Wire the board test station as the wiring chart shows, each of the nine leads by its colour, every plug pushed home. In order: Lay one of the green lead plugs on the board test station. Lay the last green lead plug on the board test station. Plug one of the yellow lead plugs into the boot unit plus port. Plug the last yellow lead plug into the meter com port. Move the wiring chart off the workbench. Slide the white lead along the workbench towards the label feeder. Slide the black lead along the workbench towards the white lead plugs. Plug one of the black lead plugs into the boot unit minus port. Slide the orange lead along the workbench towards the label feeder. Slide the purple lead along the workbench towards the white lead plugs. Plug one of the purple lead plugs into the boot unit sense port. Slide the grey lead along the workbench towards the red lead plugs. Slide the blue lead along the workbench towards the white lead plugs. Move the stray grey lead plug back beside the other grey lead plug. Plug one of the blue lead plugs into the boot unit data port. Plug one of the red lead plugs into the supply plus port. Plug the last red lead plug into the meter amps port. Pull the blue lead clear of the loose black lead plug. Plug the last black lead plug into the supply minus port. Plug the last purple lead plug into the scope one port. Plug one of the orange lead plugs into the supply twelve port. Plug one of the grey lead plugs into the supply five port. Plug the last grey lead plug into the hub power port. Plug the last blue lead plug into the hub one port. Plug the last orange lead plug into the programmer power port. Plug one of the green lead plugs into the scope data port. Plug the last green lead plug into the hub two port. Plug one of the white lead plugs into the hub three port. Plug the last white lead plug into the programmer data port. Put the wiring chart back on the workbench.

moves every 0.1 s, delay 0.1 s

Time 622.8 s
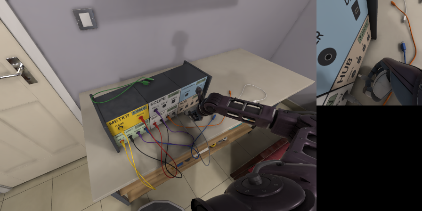C547 R536629357425564515564564543000t515530590i515547592m506538553r491536547l482535543e598570292 E478547

hold
hold
hold
R498499501
R496499503
R495499504
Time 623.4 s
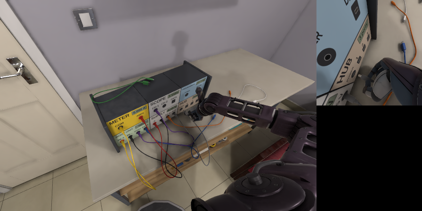C547 R536629357425564515564564542000t515530590i515547592m506538553r491536547l482535543e598570292 E478547

R494500505
R495500504
R496500504
R497499503
R497499502
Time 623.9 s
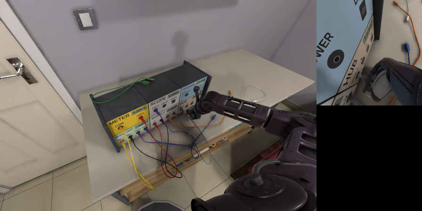C547 R534629359425564515564564542000t515530590i515547592m506538553r491536547l482535543e597572294 E478547

R497499502
R498499503499501499500
hold
hold
R497499501500501500500
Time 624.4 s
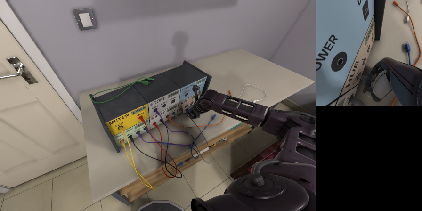C547 R533629360426565515565564541000t514530590i515548592m506538553r491536547l482535543e595573295 E478547

hold
hold
hold
R498499502499501499500
R496499504496503497500
R495499505494504496500
